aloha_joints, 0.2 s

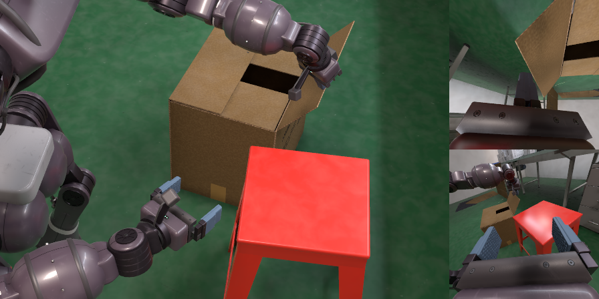R joints 27 30 -13 121 92 -27 107, 567 -95 641, 54 84 -7, 84 -54 -1, 94. L joints 64 47 -13 76 19 -77 68, 812 423 529, 29 32 -90, -74 67 0, 0. Torso joints 26. Camera 701 -995 1760, -6 68 -73, 99 13 3
[1.124, 0.816, -0.233, 1.335, 0.338, -1.335, 1.193, 0.00, 0.466, 0.531, -0.221, 2.114, 1.611, -0.468, 1.864, 1.00, 0.026]

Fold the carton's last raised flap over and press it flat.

[1.211, 0.727, -0.267, 1.168, 0.256, -1.290, 1.264, 0.00, 0.466, 0.531, -0.220, 2.115, 1.612, -0.469, 1.864, 1.00, 0.026]
